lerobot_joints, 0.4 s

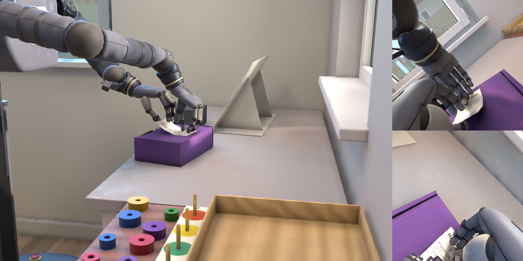R joints 78 10 -99 79 54 -66 72, 576 41 88, -16 -2 -99, 98 14 -16, 1, tips 15 38 124, 21 54 125, 4 55 125, -13 56 122, -27 59 109. L joints 29 30 -66 120 -19 -73 68, 503 48 108, 46 -6 -89, -88 12 -46, 16, tips 15 -31 124, 21 -62 125, 4 -63 125, -12 -61 121, -28 -63 109. Torso joints 721. Base. Camera 922 -1394 436, -21 95 -24, 98 22 0
{"right_j1.pos": 78.0, "right_j2.pos": 9.8, "right_j3.pos": -99.0, "right_j4.pos": 78.6, "right_j5.pos": 53.5, "right_j6.pos": -66.2, "right_j7.pos": 71.5, "right_grip.pos": 1, "right_thumb_x.pos": 14.6, "right_thumb_y.pos": 38.3, "right_thumb_z.pos": 124.2, "right_index_x.pos": 20.8, "right_index_y.pos": 54.4, "right_index_z.pos": 124.6, "right_middle_x.pos": 4.0, "right_middle_y.pos": 54.7, "right_middle_z.pos": 124.8, "right_ring_x.pos": -12.7, "right_ring_y.pos": 56.4, "right_ring_z.pos": 121.5, "right_little_x.pos": -27.0, "right_little_y.pos": 58.6, "right_little_z.pos": 109.4, "left_j1.pos": 28.9, "left_j2.pos": 30.1, "left_j3.pos": -65.8, "left_j4.pos": 119.6, "left_j5.pos": -19.1, "left_j6.pos": -73.1, "left_j7.pos": 67.8, "left_grip.pos": 17, "left_thumb_x.pos": 14.7, "left_thumb_y.pos": -31.2, "left_thumb_z.pos": 124.1, "left_index_x.pos": 21.2, "left_index_y.pos": -62.0, "left_index_z.pos": 125.2, "left_middle_x.pos": 3.5, "left_middle_y.pos": -63.3, "left_middle_z.pos": 125.3, "left_ring_x.pos": -11.8, "left_ring_y.pos": -61.0, "left_ring_z.pos": 121.1, "left_little_x.pos": -27.8, "left_little_y.pos": -63.3, "left_little_z.pos": 109.4, "t1.pos": 721.1, "forward.pos": 0.0, "left.pos": 0.0, "turn_left.pos": 0.0}

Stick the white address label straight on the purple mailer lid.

{"right_j1.pos": 77.5, "right_j2.pos": 9.7, "right_j3.pos": -99.2, "right_j4.pos": 78.0, "right_j5.pos": 53.7, "right_j6.pos": -65.9, "right_j7.pos": 71.2, "right_grip.pos": 8, "right_thumb_x.pos": 14.7, "right_thumb_y.pos": 38.1, "right_thumb_z.pos": 124.2, "right_index_x.pos": 21.3, "right_index_y.pos": 61.9, "right_index_z.pos": 127.1, "right_middle_x.pos": 4.0, "right_middle_y.pos": 58.7, "right_middle_z.pos": 126.8, "right_ring_x.pos": -12.7, "right_ring_y.pos": 56.3, "right_ring_z.pos": 121.5, "right_little_x.pos": -27.1, "right_little_y.pos": 58.1, "right_little_z.pos": 109.4, "left_j1.pos": 27.1, "left_j2.pos": 31.0, "left_j3.pos": -66.4, "left_j4.pos": 120.8, "left_j5.pos": -22.9, "left_j6.pos": -72.6, "left_j7.pos": 69.3, "left_grip.pos": 22, "left_thumb_x.pos": 14.5, "left_thumb_y.pos": -28.7, "left_thumb_z.pos": 124.1, "left_index_x.pos": 21.2, "left_index_y.pos": -63.1, "left_index_z.pos": 125.3, "left_middle_x.pos": 3.6, "left_middle_y.pos": -64.4, "left_middle_z.pos": 125.3, "left_ring_x.pos": -12.4, "left_ring_y.pos": -64.8, "left_ring_z.pos": 121.7, "left_little_x.pos": -27.6, "left_little_y.pos": -66.3, "left_little_z.pos": 109.4, "t1.pos": 720.7, "forward.pos": 0.0, "left.pos": 0.0, "turn_left.pos": 0.0}
